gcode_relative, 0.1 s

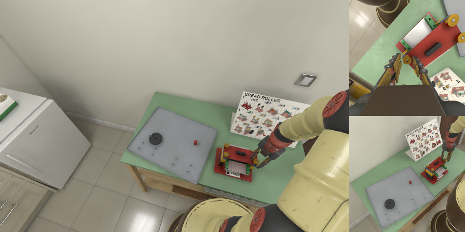R 355 -269 172, 0 0 -100, 86 51 0, 36. Base. Camera 50 183 975, 62 -4 -79, -6 -100 0

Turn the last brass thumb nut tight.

G91 G1 X0.0 Y0.0 Z0.0 A0.0 B0.0 C0.0 S0.1
